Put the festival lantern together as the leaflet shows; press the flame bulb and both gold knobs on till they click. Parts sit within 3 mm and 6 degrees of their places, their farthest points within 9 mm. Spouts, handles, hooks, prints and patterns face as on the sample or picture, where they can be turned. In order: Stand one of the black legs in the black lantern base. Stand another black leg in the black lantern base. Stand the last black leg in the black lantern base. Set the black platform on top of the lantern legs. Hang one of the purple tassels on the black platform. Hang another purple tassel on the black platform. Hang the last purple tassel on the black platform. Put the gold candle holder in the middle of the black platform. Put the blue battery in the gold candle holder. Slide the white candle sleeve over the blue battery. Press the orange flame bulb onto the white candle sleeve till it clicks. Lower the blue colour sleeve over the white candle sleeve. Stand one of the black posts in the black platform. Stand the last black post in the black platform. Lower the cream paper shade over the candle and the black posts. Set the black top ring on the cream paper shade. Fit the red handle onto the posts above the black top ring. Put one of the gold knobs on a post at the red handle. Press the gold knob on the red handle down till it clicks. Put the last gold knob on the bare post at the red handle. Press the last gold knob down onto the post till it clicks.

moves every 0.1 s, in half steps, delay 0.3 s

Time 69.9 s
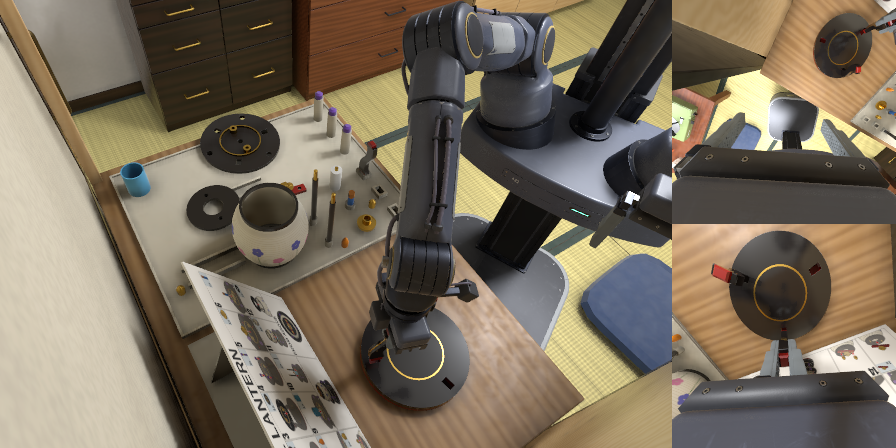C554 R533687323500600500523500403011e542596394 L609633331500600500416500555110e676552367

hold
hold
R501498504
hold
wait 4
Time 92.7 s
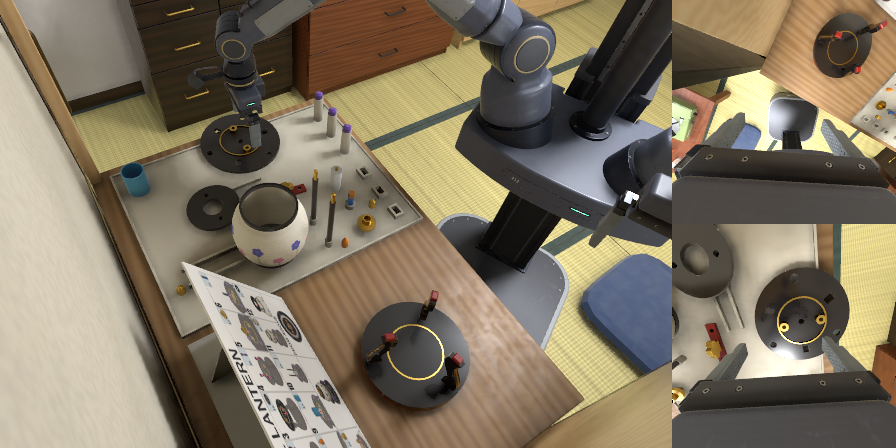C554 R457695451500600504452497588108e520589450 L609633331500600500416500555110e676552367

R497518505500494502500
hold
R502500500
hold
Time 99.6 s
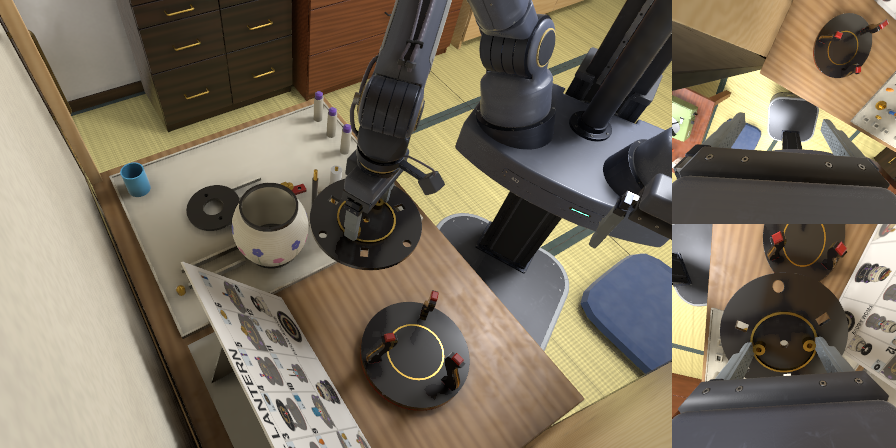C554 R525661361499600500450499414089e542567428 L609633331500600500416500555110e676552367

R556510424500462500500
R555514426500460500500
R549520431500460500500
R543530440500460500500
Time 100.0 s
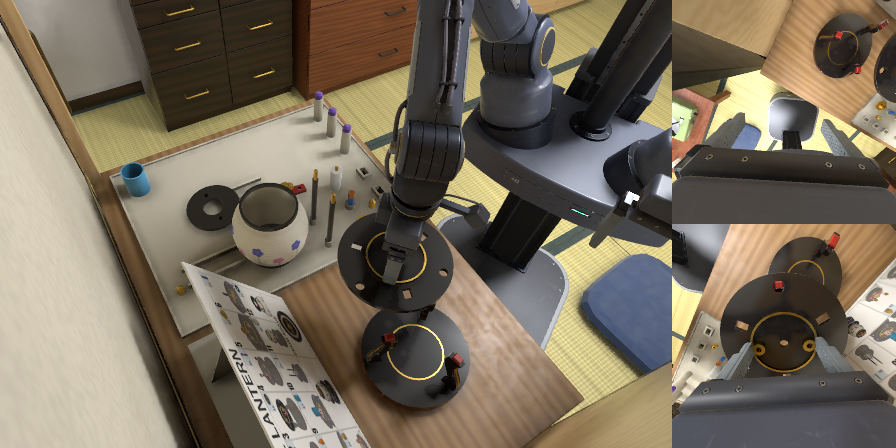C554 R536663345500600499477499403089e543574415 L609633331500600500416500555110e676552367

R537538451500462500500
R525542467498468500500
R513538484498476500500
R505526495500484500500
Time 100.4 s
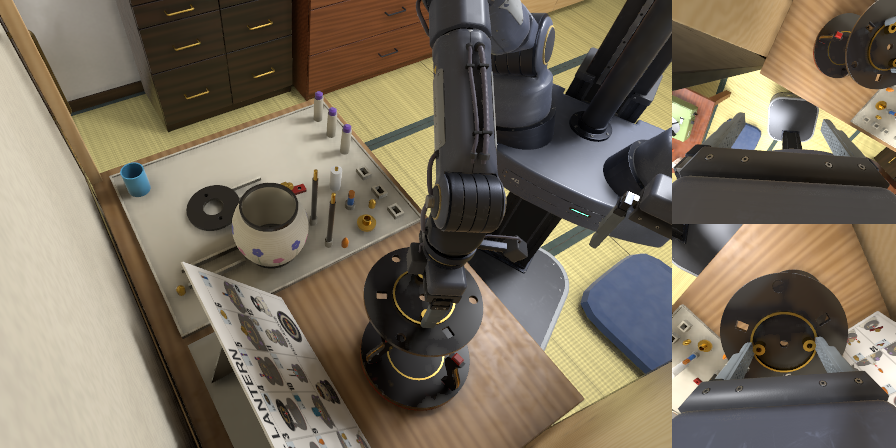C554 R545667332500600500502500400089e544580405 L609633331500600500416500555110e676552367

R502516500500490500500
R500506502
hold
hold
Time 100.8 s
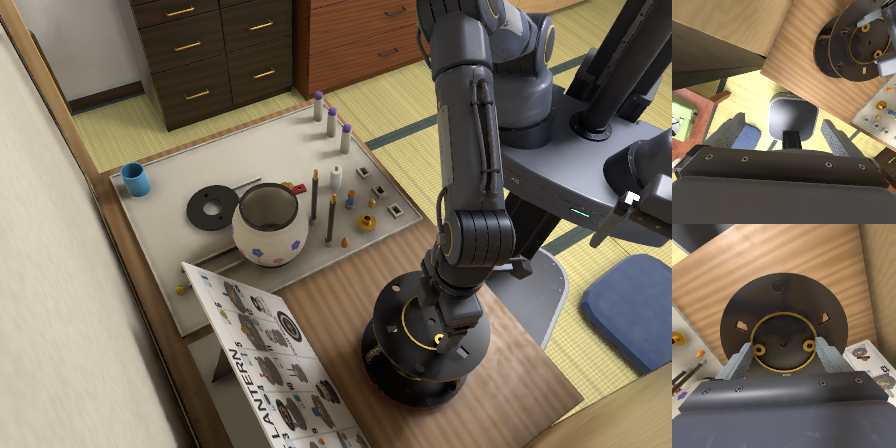C554 R549676327500600500521500402089e544586399 L609633331500600500416500555110e676552367

hold
hold
hold
R500498502
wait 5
R500504502500500502500
R500512502
R502516502
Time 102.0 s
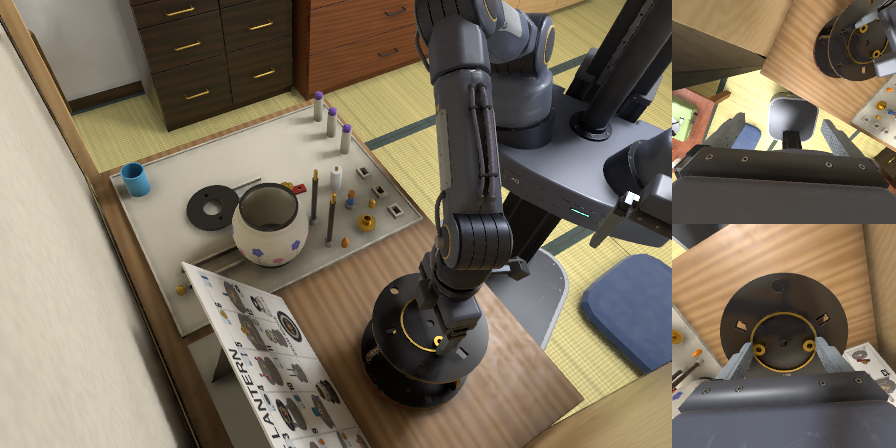C554 R549677327500600500523500403089e544586399 L609633331500600500416500555110e676552367

R502514502
R500512502
R500510502
R500506502
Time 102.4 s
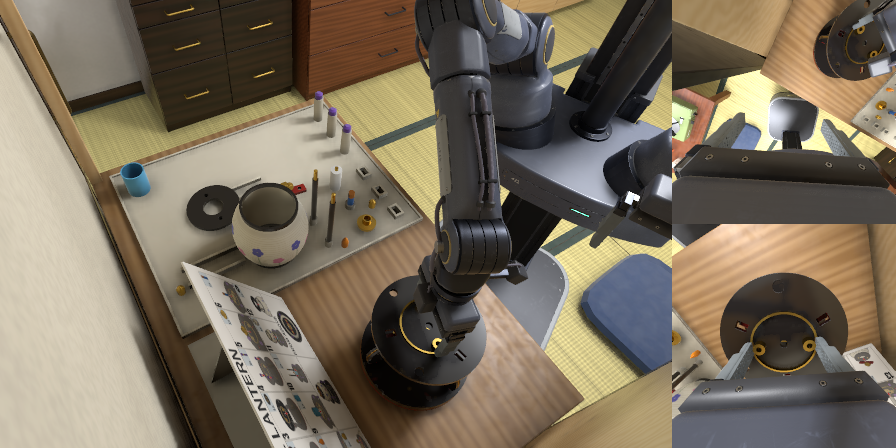C554 R549680327499600500523500403089e544587398 L609633331500600500416500555110e676552367

hold
hold
hold
R501508504
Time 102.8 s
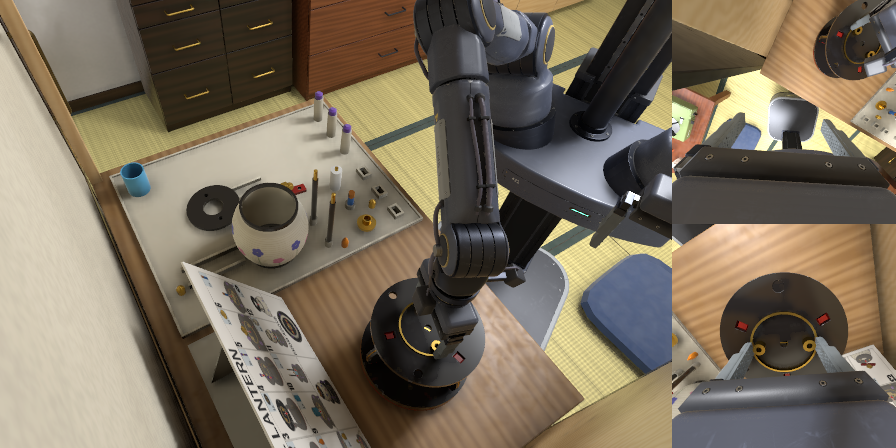C554 R549682327499600500523500403089e544588397 L609633331500600500416500555110e676552367

R501516504
R501522504
R501528506
hold
hold
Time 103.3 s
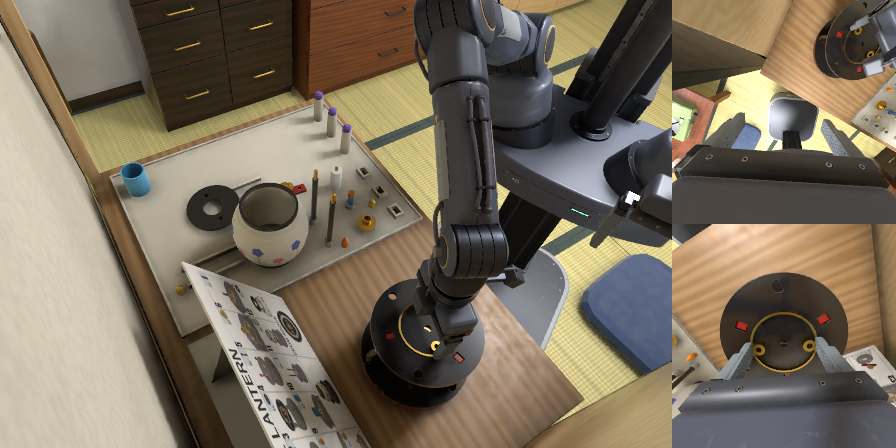C554 R549682327499600500523500403089e544589397 L610632331500600500416500555110e676552367

R501518504
R501510504
R501504504
R500498502
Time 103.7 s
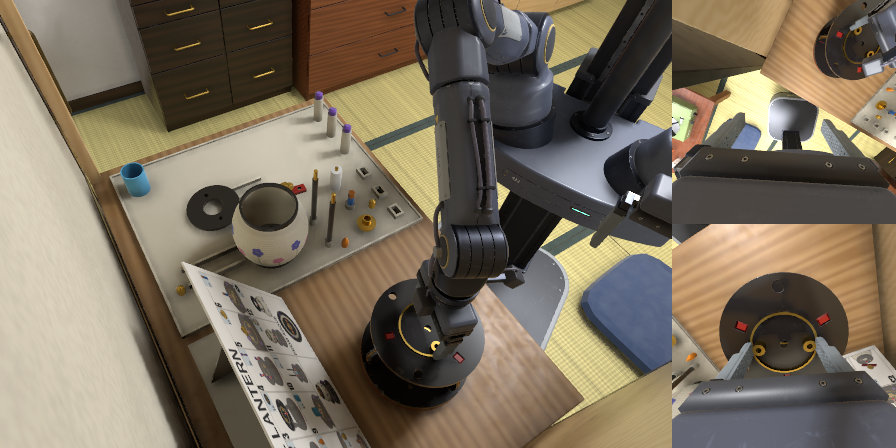C554 R549682327499600500523500403089e544589397 L609633331500600500416500555110e675552366

R500496502
hold
hold
R500496502500500500510
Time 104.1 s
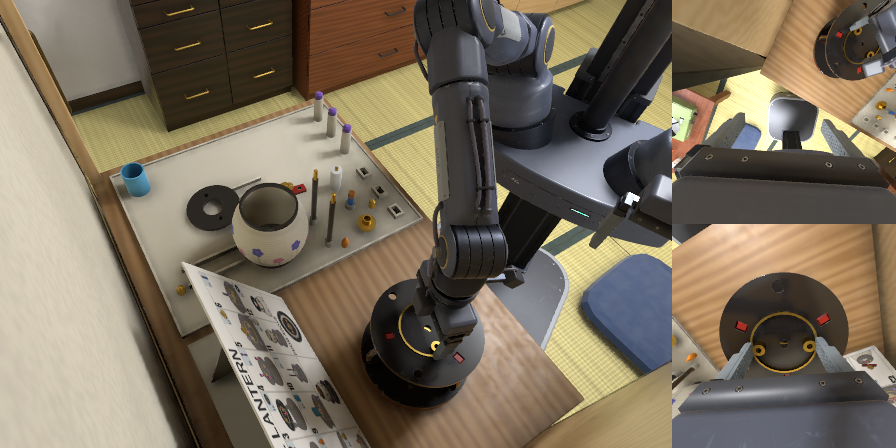C554 R549682327500600500523500403089e544589397 L609633330500600500416500555110e675552367

R500496502500500500509
hold
hold
hold
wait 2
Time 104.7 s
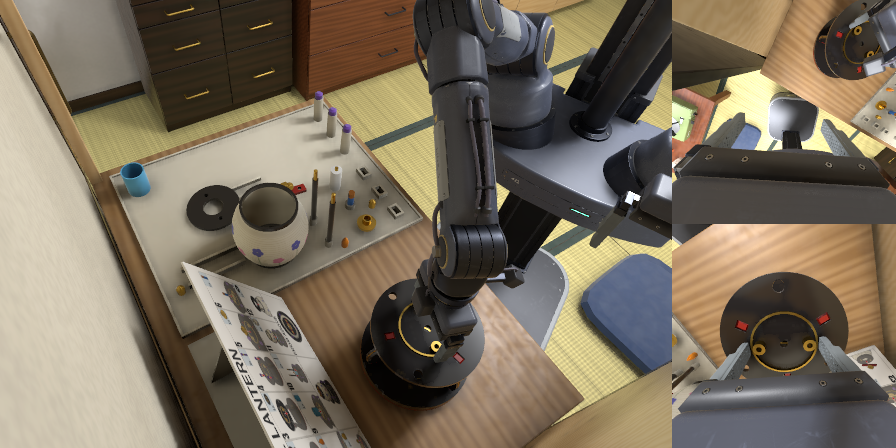C554 R549682327500600500523500403099e544588397 L609632331500600500416500555110e676552367

hold
R501484504500502500500
R499468508500508500500
R493460530500518500500
R485466555500528500460
R475478581500534500460
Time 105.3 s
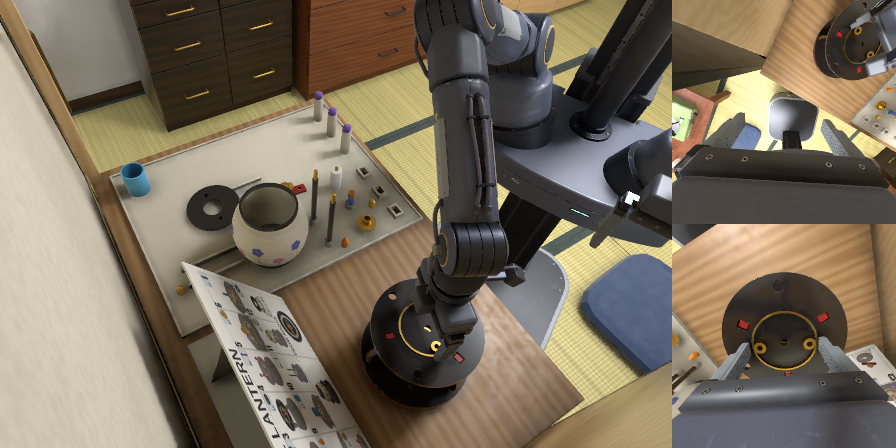C554 R548679328500600500520500402098e544587399 L609633330500600500416500555110e676552367

R470494598500536500460
R467502609500536500460
R467504609500536500460
R467504609500536500500
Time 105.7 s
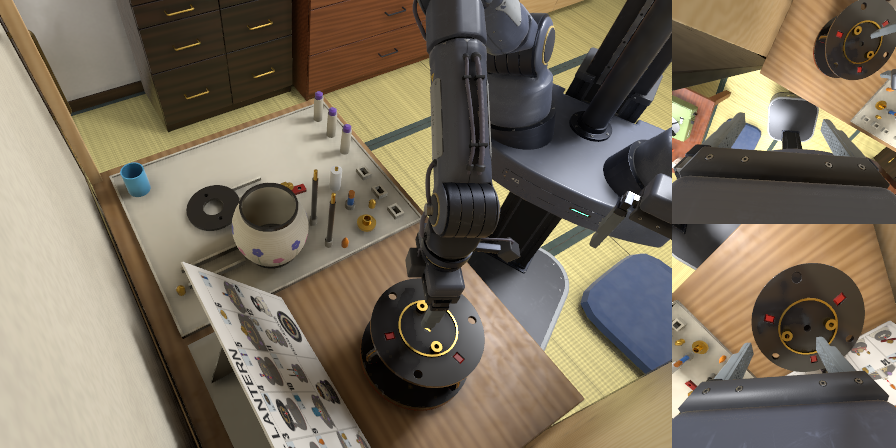C554 R544675342499600500498500400077e542577411 L609633331500600500416500555110e676552367

R467504609500536500500
R467504609502534500500
R467504607502534500500
R469504605500534500500
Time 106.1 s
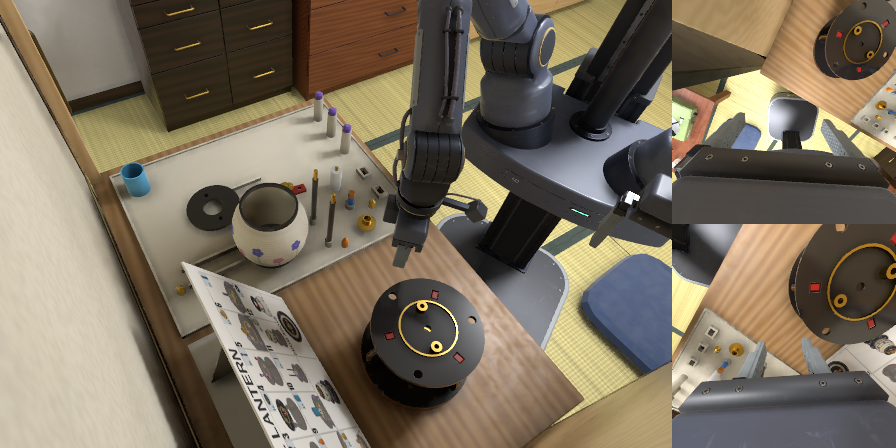C554 R537676365499600499472499404037e542568427 L609633331500600500416500555110e676552367

R469504606500536500500
R467504609500536500500
R469504606502534500500
R469504606502534500500
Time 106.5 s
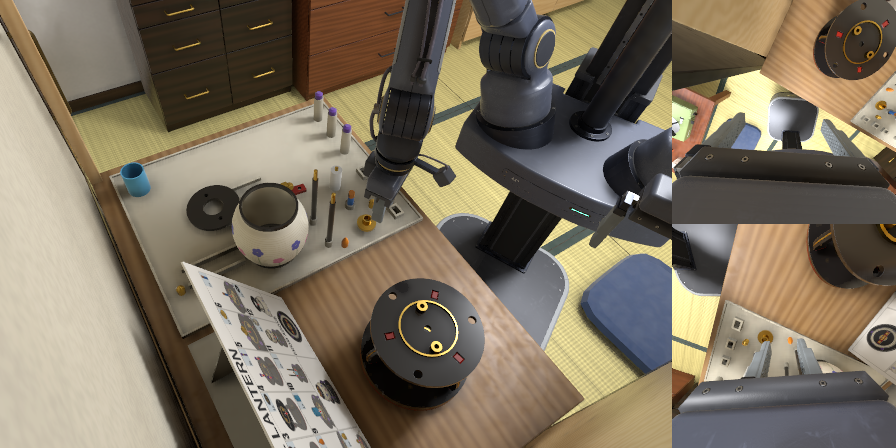C554 R529677388499600500448499415037e544563441 L609633331500600500416500555110e675552367

R467504607500536500500
R467504609500536500500
R469504606500536500500
R469504605500536500500
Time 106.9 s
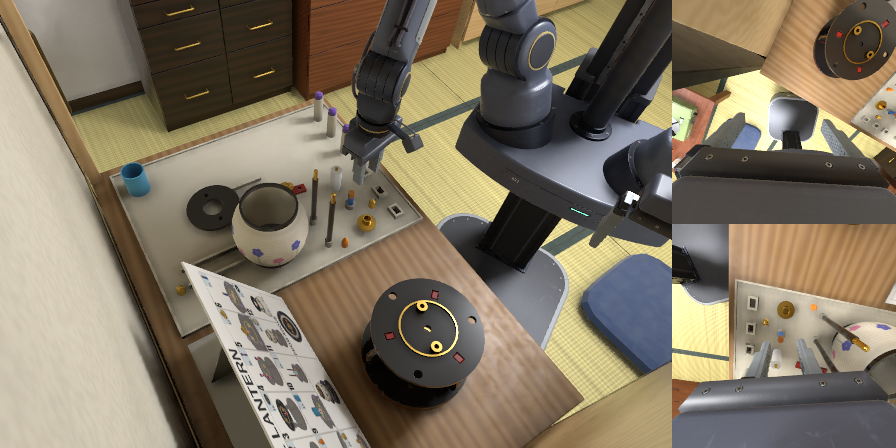C554 R523678407500600500431500428037e547560450 L609633331500600500416500555110e675552367

R467504607500534500500
R469504606502534500500
R467504609502536500500
R467504609500536502500
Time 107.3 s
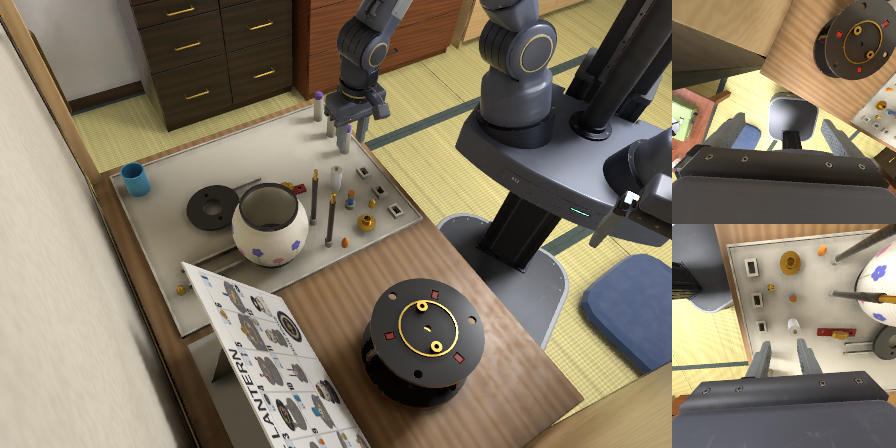C554 R516679429500600499414500449037e552558459 L609633331500600500416500555110e675552367

R467504607500534502500
R467504609500536500500
R469506606500536500500
R471508604500536500500
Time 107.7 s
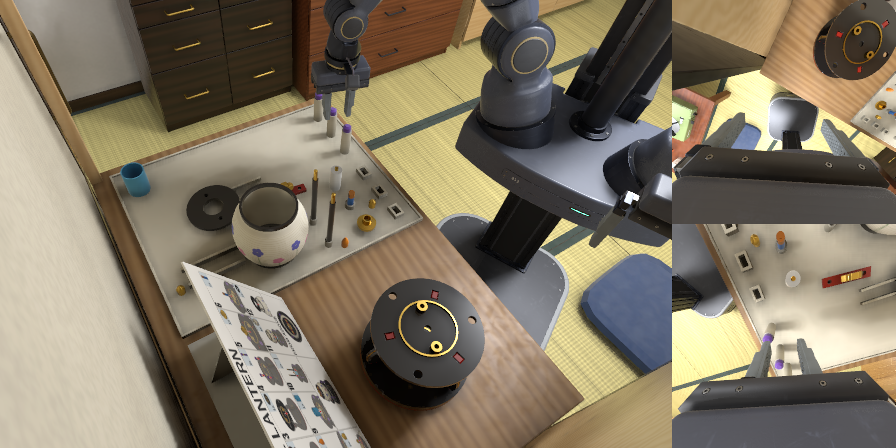C554 R508680455500600500403499475037e553558465 L609633331500600500416500555110e675552367

R473514596502534500500
R479522570502530500500
R488528540500522502500
R497524519500514502500
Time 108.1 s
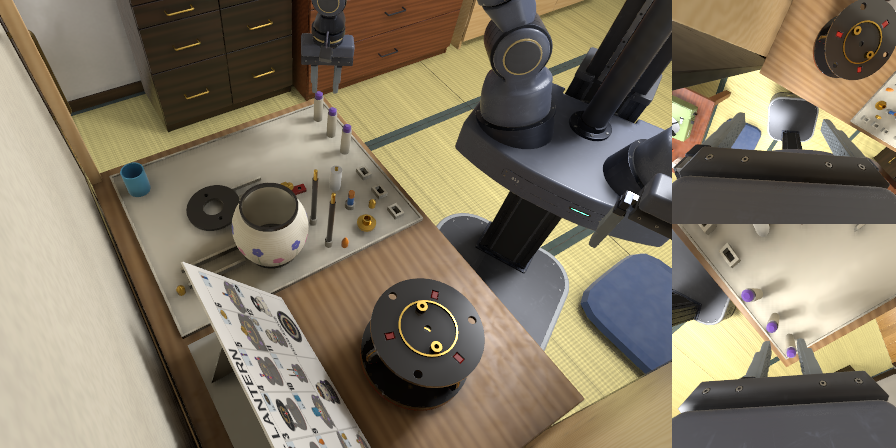C554 R501683476500600500400500501037e548561468 L609633331500600500416500555110e675552367

R499516506500508502500
R502506502
hold
R502498502500500500500
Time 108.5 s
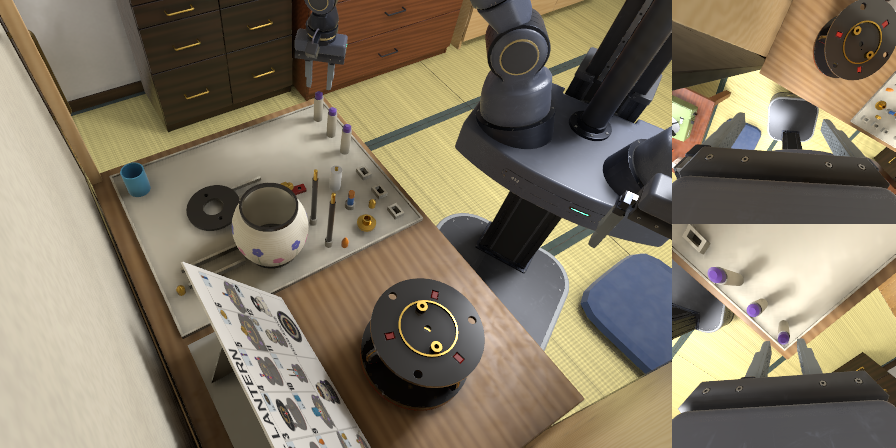C554 R499688482500600500401500513037e543565470 L609633331500600500416500555110e675552366

R502498500
hold
hold
hold
hold
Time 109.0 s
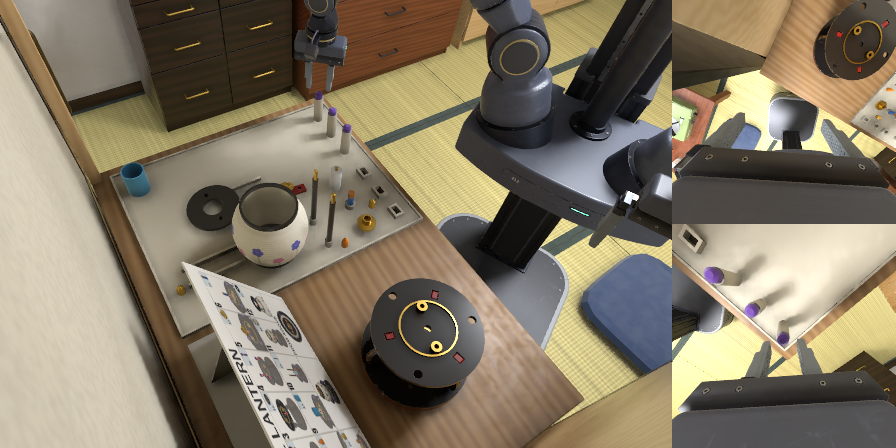C554 R499688482500600500401500514037e543565470 L609633331500600500416500555110e675552367

hold
hold
hold
R504498499
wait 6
R502514502
R502528502
R502532502
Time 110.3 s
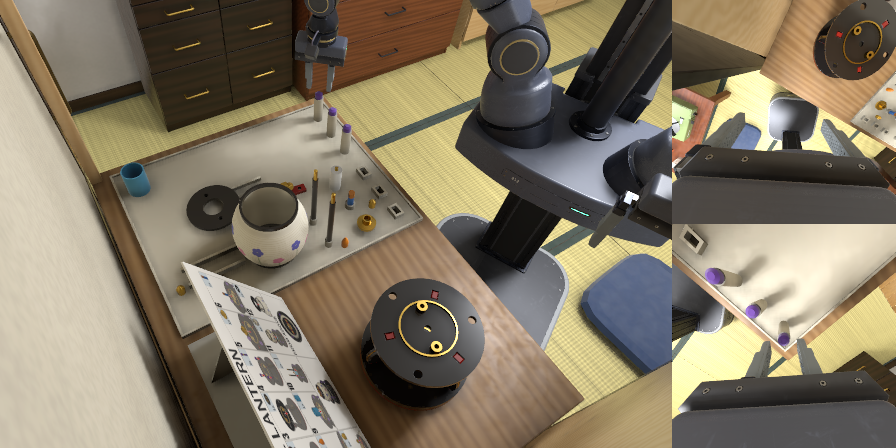C554 R499688482500600500401500514037e543565470 L609633331500600500416500555110e675552367

R502524502
hold
R502502500
hold
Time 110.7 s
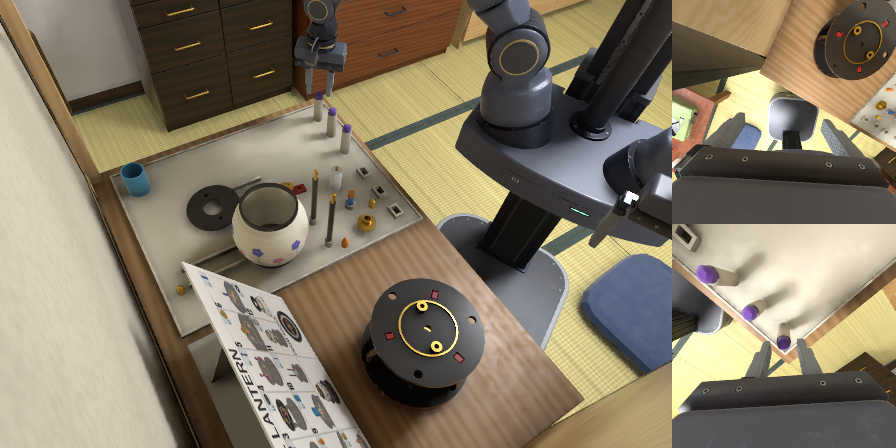C554 R499693482500600500401500514037e540568470 L609633331500600500416500555110e675552367

R502498500500500500476
hold
hold
hold
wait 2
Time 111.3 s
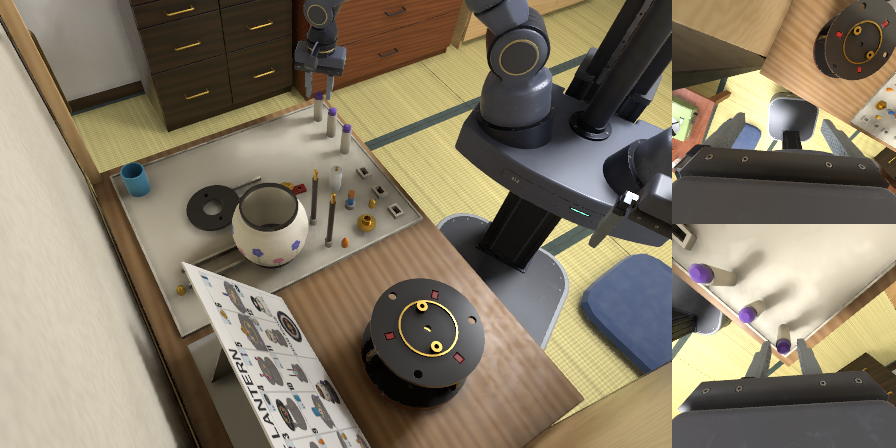C554 R499695482500600500401500514037e539569471 L609633331500600500416500555110e675552367

hold
hold
hold
hold
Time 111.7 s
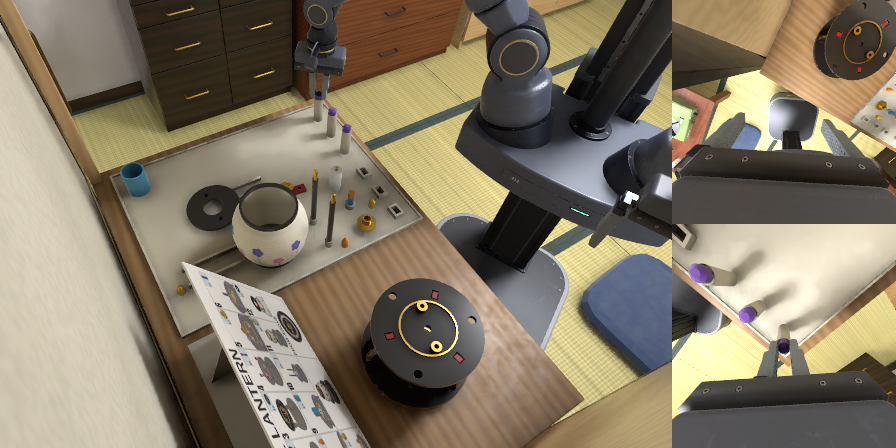C554 R499695482500600500401500514015e539569471 L609633331500600500416500555110e675552367

R502482502
R502464502
R504444499
R504434499
R502428502
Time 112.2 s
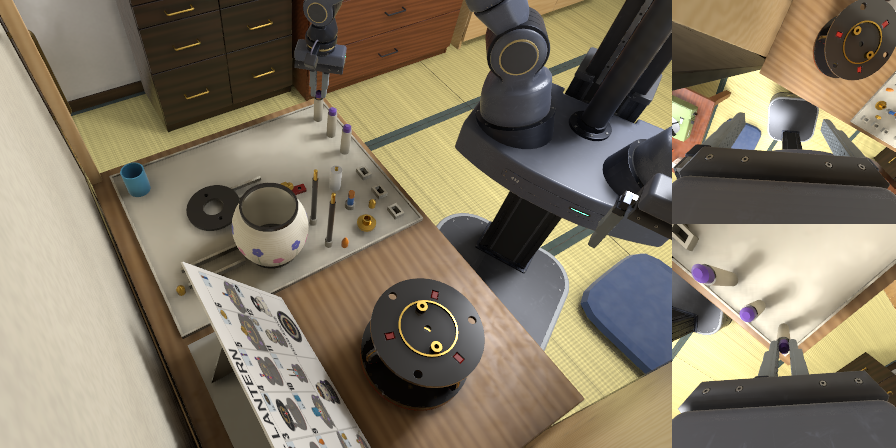C554 R499692482500600500401500514014e539568470 L609633331500600500416500555110e675552367

R504430497
R510434472
R517442442
R524460415
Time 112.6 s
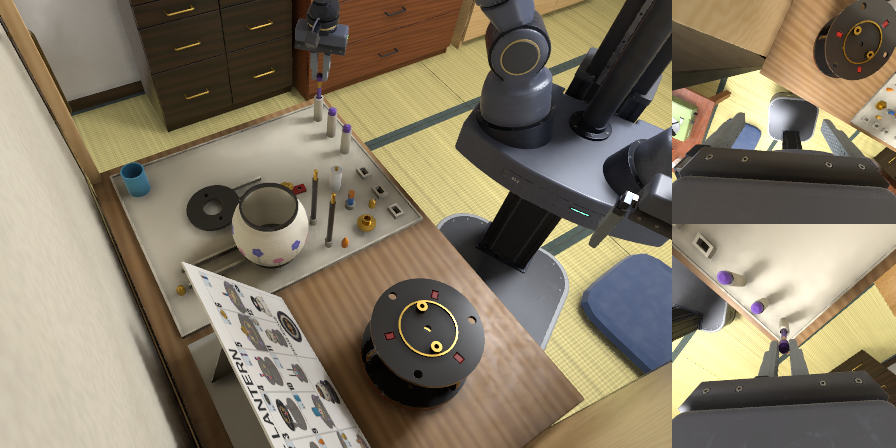C554 R499679482500600500401500514014e548562469 L609633331500600500416500555110e675552367

R528478400
R531488392
R529490392
R529490392
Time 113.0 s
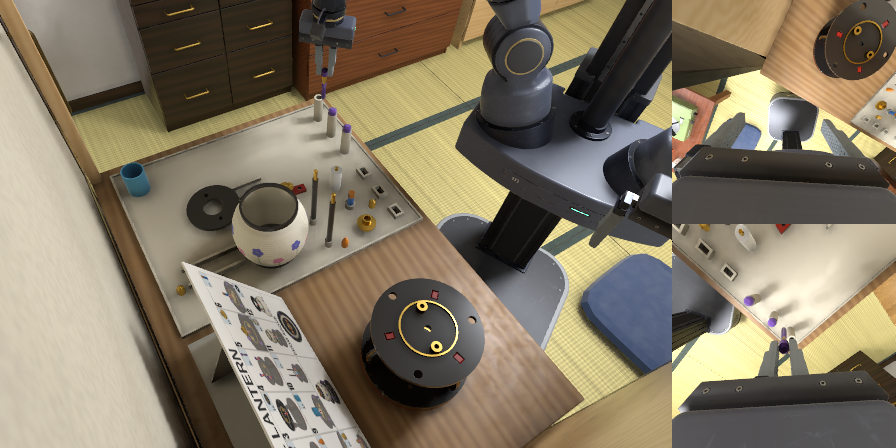C554 R504669465500600500401500514014e559555466 L609633331500600500416500555110e675552366

R530490390
R530490390
R530490390
R529490392500498500500
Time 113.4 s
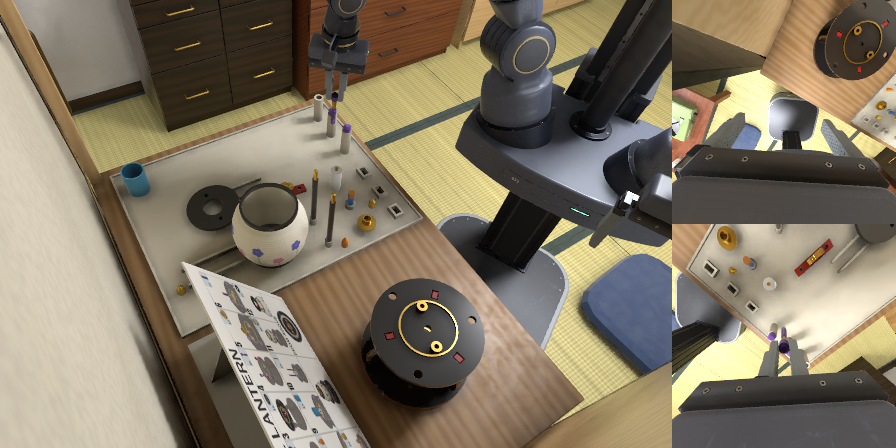C554 R508667445500600500401500514014e561554465 L609633331500600500416500555110e675552366

R527492392
R529492392
R530490390
R528488390
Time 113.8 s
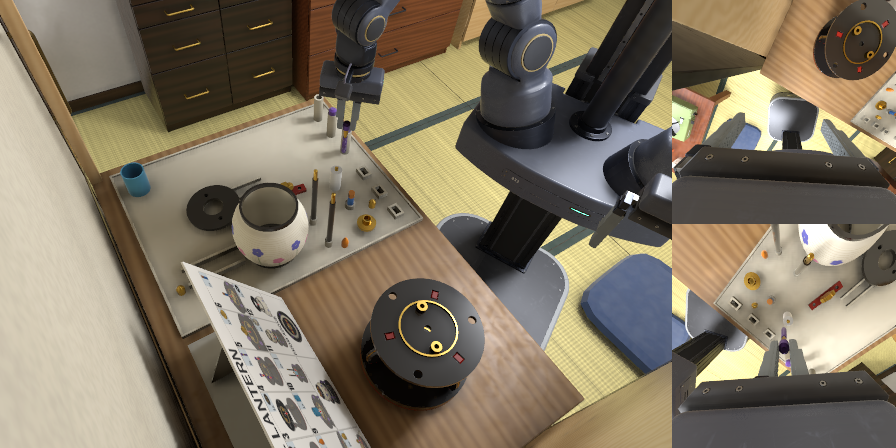C554 R515665419499600501401499513014e557555461 L609633331500600500416500555110e675552367

R528490390e464518451
R529492392
R529490392
R529490392
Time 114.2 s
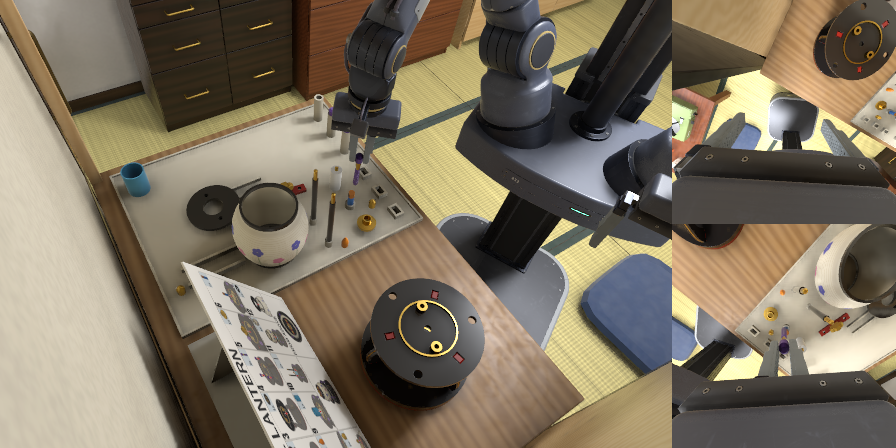C554 R521663396500600501401499513014e551558451 L609633331500600500416500555110e675552367

R531490392
R529490392
R529490392
R528490390
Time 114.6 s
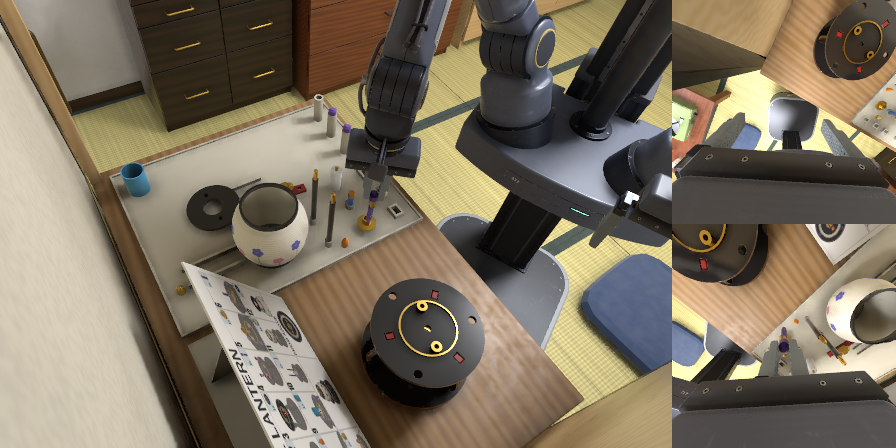C554 R526662376500600501401500513014e546561441 L609633331500600500416500555110e675552367

R529490392
R529490394498498500500
R529492392
R529492392
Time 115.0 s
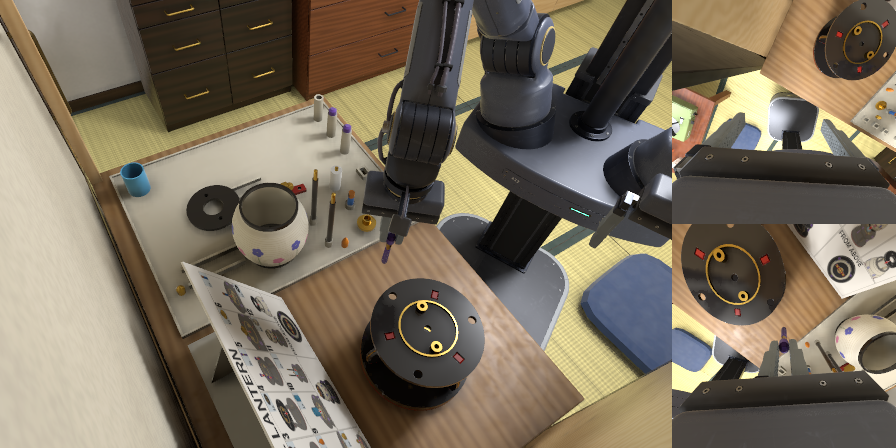C554 R532660350500600501401500513014e545569420 L609633331500600500416500555110e676552367

R529492392
R527492394
R525498396
R521512419
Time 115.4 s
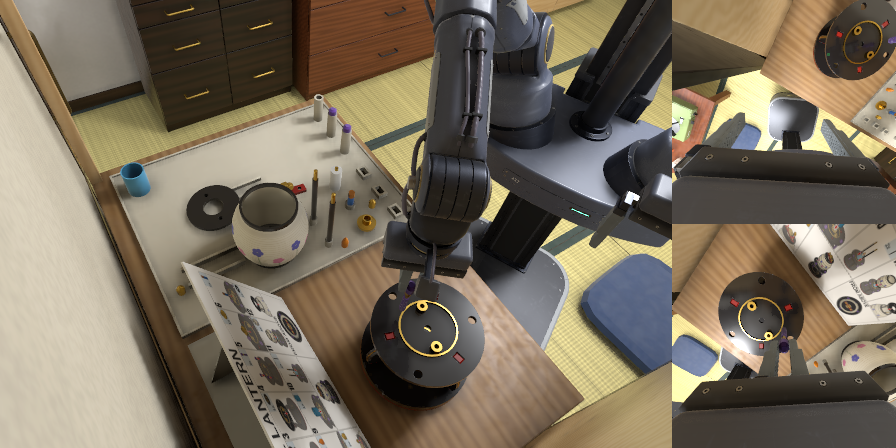C554 R538658329500600500401500512014e547576406 L609633331500600500416500555110e676552367

R515522443
R506522473
R501516492
hold
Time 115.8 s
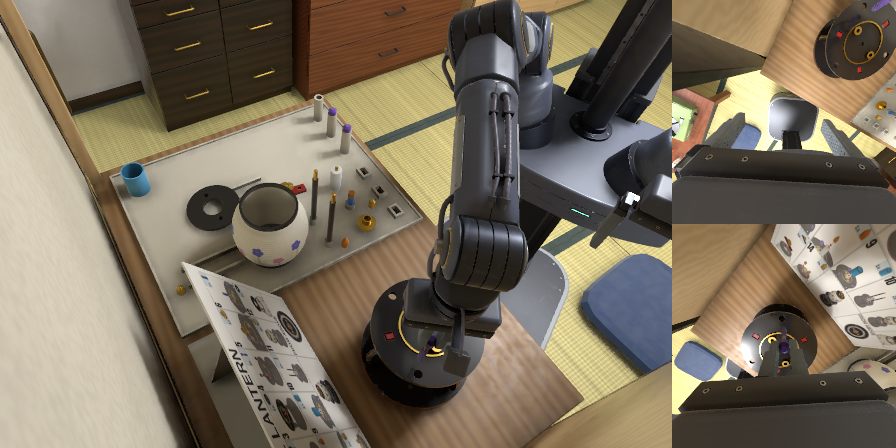C554 R543660310500600501401500512014e554590388 L609633330500600500416500555110e676552367

hold
R500498502
hold
hold
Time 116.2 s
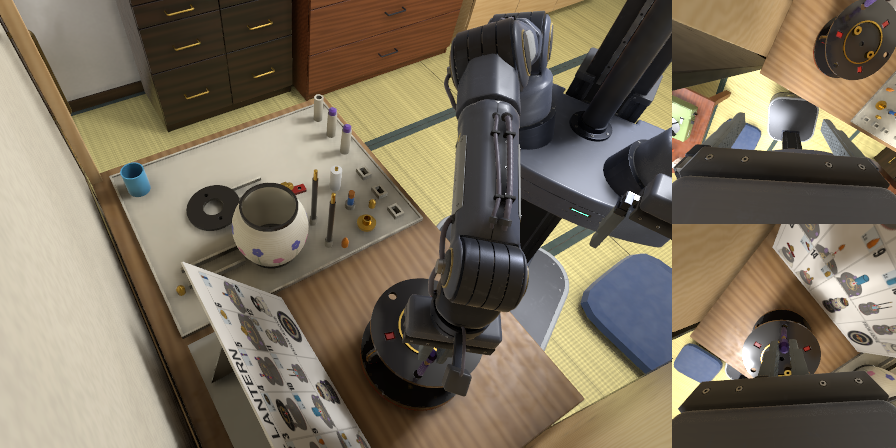C554 R543663307500600500401500512014e556595385 L609633331500600500416500555110e676552367

hold
R501498504
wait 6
R500506502
R498512502
R498514502
R500510502
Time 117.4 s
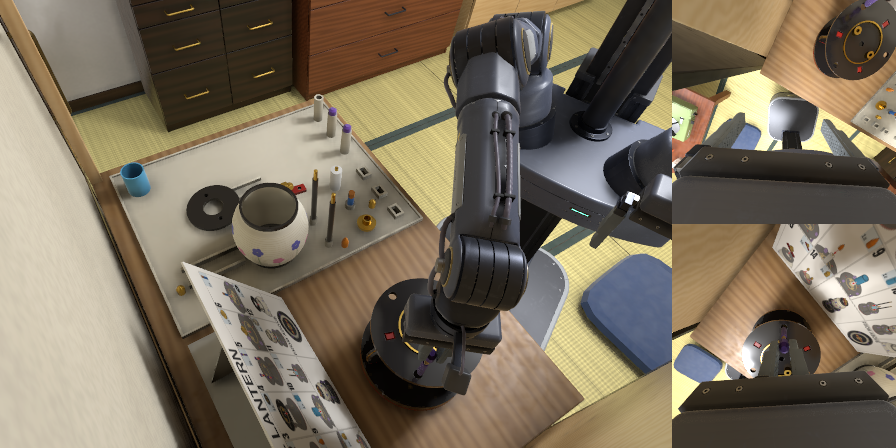C554 R543663308500600500401500512014e556595385 L609633331500600500416500555110e676552367

R502510502
R500508502
R500504502
hold
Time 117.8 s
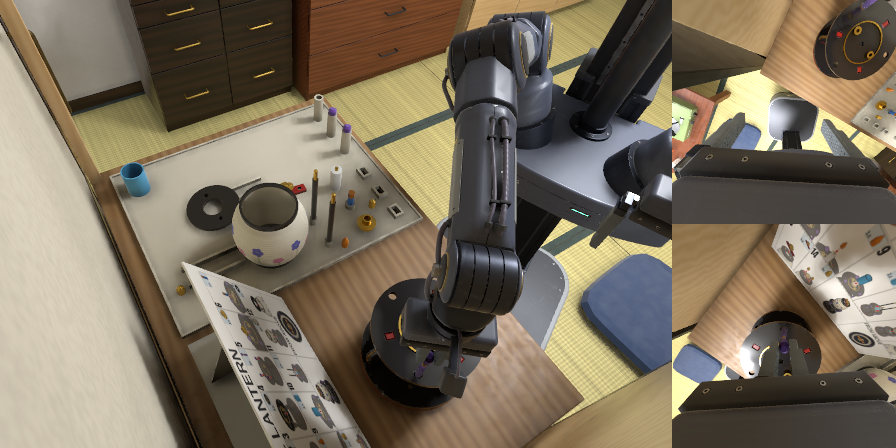C554 R543666308500600500401500512014e555596384 L609633330500600500416500555110e676552367

hold
R500508502
R500522502
R500538502
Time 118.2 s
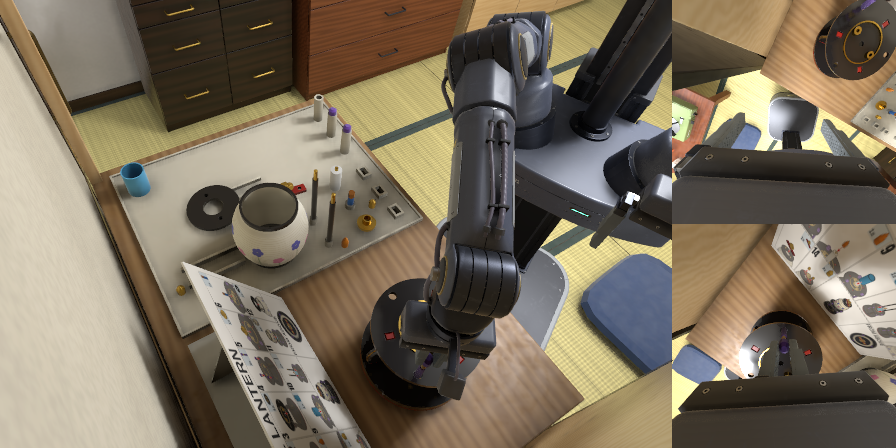C554 R543667308500600500401500512014e555596384 L609633331500600500416500555110e676552367

R500548502
R501552504
R500548502
R500536502
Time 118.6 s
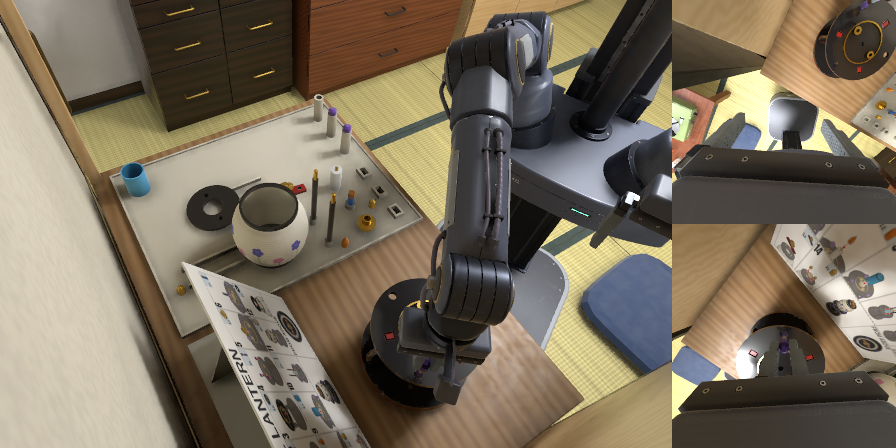C554 R543674307500600500401500512014e555599383 L609633331500600500416500555110e676552367

R502524502
R500508502500500500500
hold
hold
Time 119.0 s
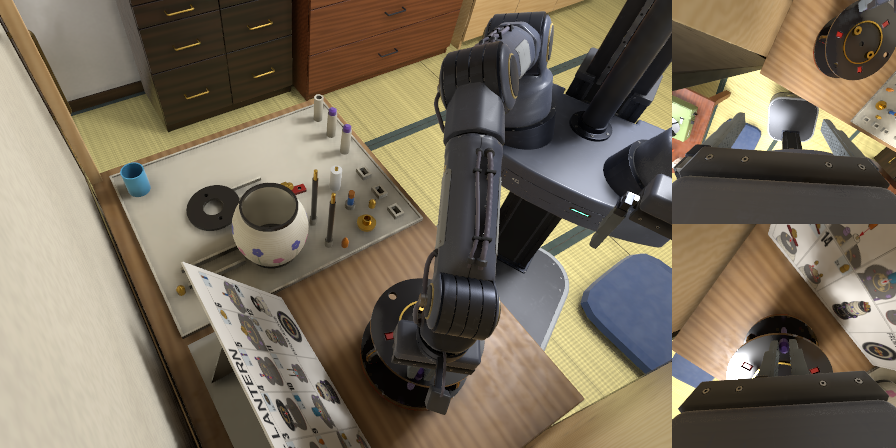C554 R543682307500600500401500512014e554602382 L609633330500600500416500555110e676552367

R503490504
R503476504
R500458502
R500450502
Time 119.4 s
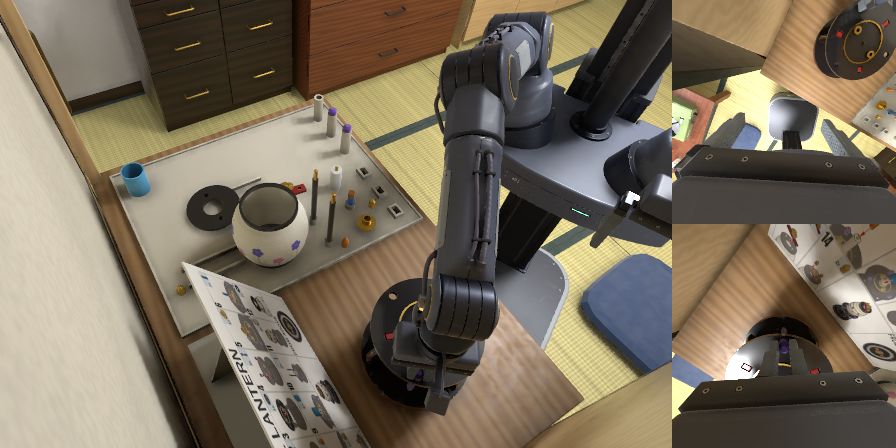C554 R543682307500600500401500512014e554602382 L609633331500600500416500555110e676552367

R500448502
R502448502
R500450502
R500456502
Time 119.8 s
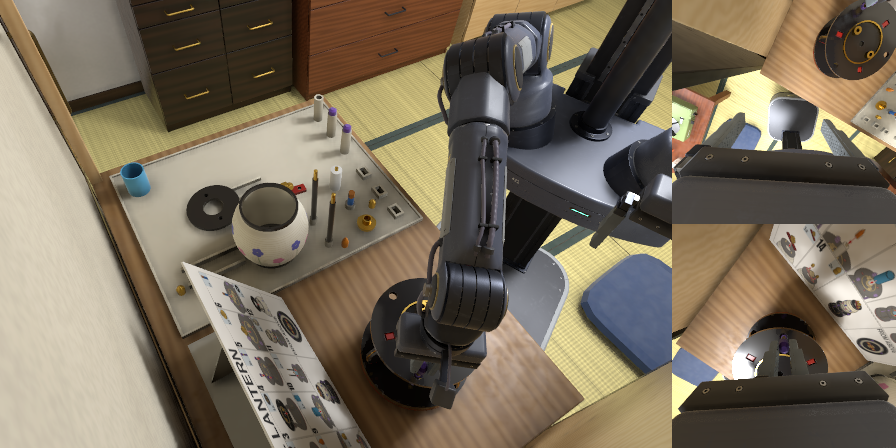C554 R543673308500600500401500512014e555598384 L609633331500600500416500555110e676552367

R500468502
R502480502
hold
hold
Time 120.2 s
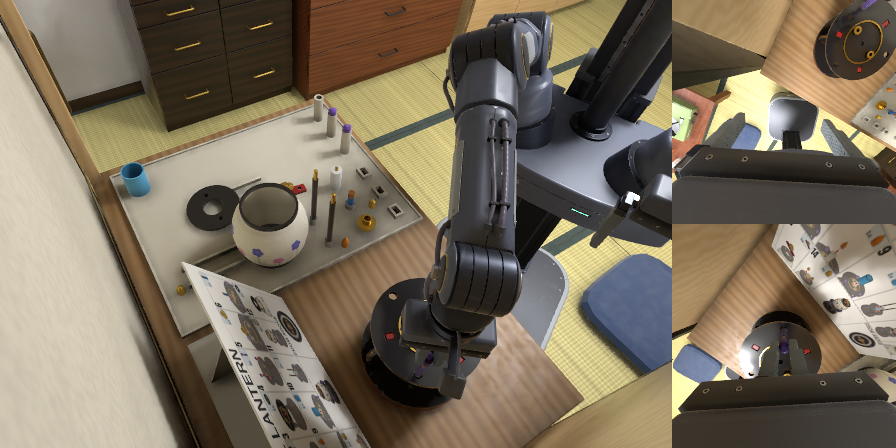C554 R543665307500600500401500512014e556596384 L609633331500600500416500555110e676552367

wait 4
R501498504
hold
hold
hold
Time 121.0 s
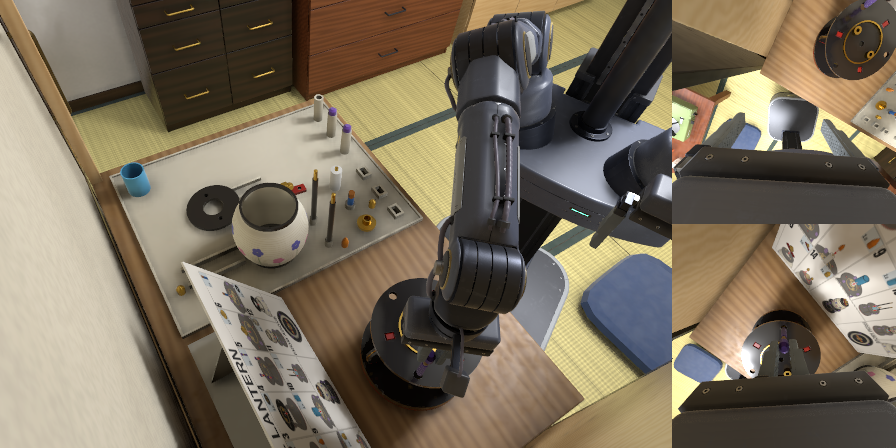C554 R543663307500600500401500512014e556595384 L609633331500600500416500555110e676552367

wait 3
R500506500
R500514500502500500500
R500516502e493520493
R502512502e491516497
R502508502e496510499
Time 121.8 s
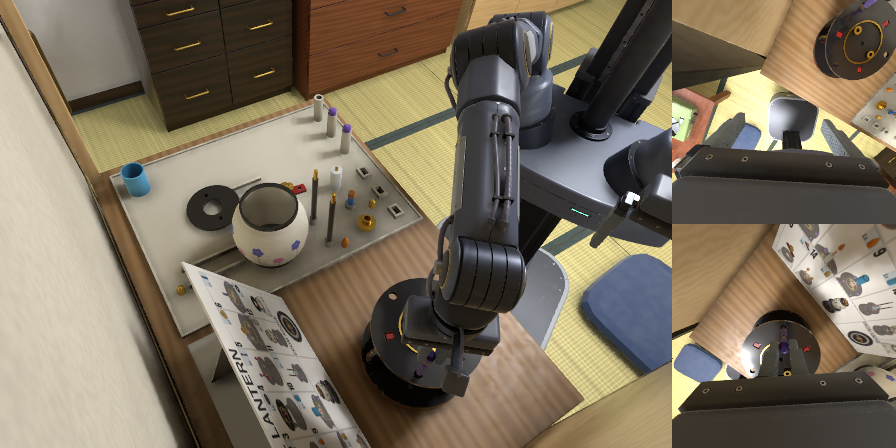C554 R543664307500600500401500512014e556595384 L609633331500600500416500555110e676552367

Re502504498
hold
hold
R500508502
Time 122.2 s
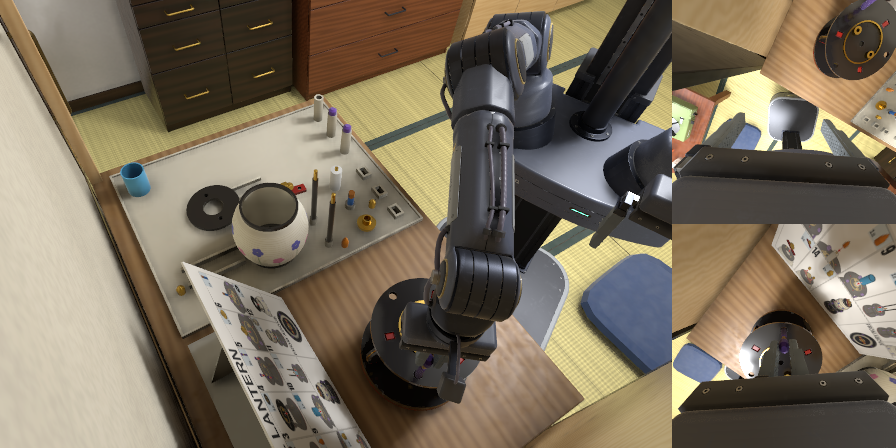C554 R543667307500600501401500512014e555598384 L609633331500600500416500555110e676551367

R500520502
R501538504
R501548504
R500552502
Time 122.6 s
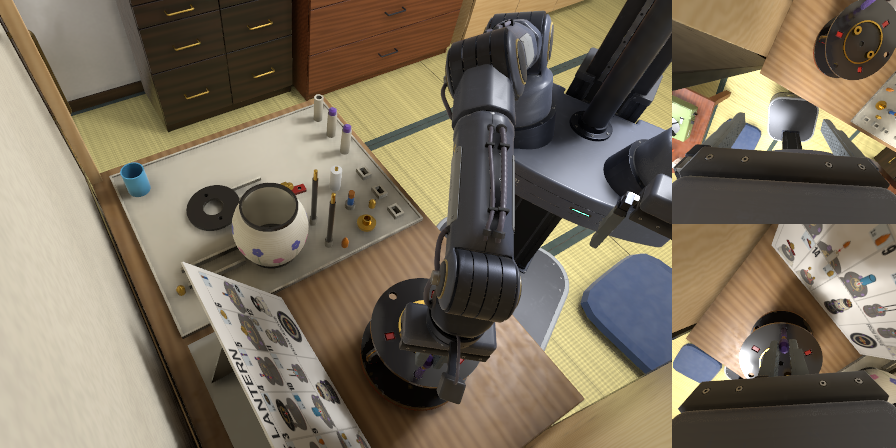C554 R543668307500600501401500512014e555598383 L609633331500600500416500555110e676551367

R500550502
R500538502
R500522502
R500510502
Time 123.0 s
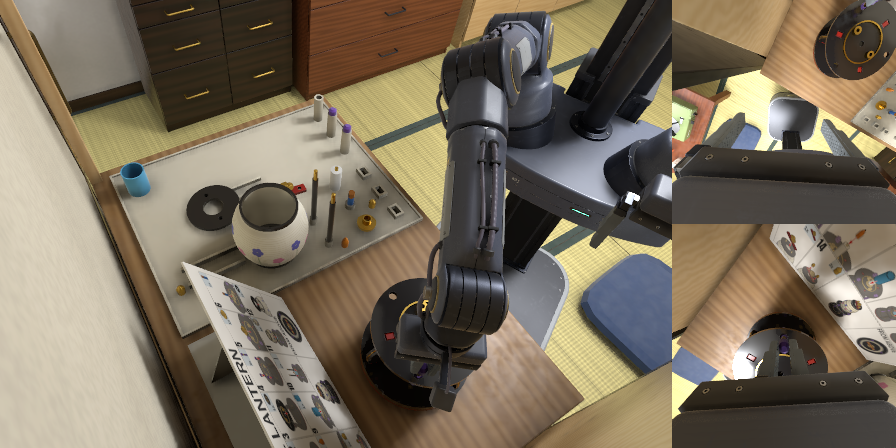C554 R543677307500600501401500512014e554601382 L609633331500600500416500555110e676551367

hold
hold
R500490502
R500476502
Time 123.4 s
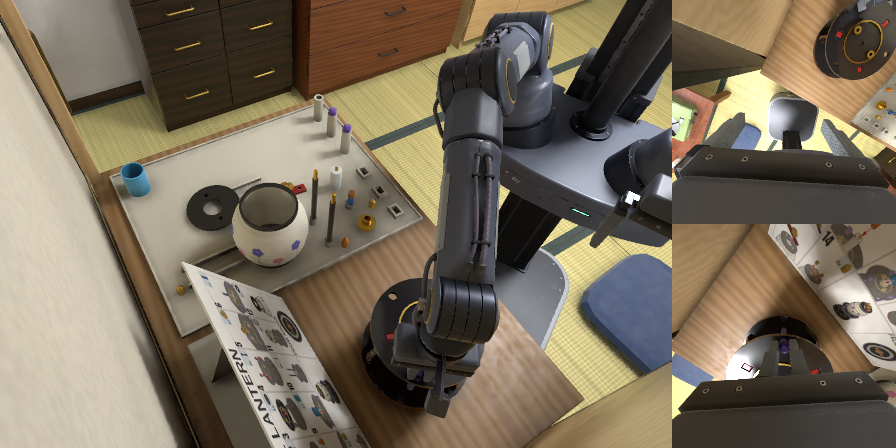C554 R543683307500600501401500512014e554603382 L610632331500600500416500555110e676551367

R500458502
R502450502
R502448502
R502448502
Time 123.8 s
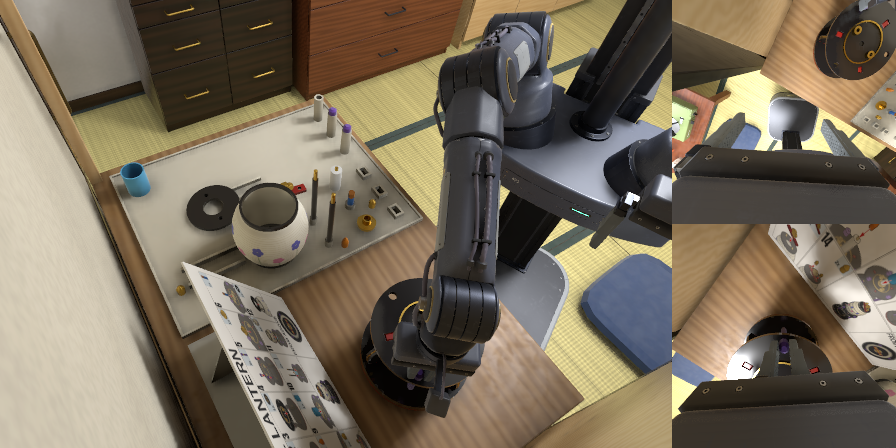C554 R543680307500600501401500512014e554601382 L609633330500600500416500555110e676551367

R501452504
R501456504
R500466502
R502480502
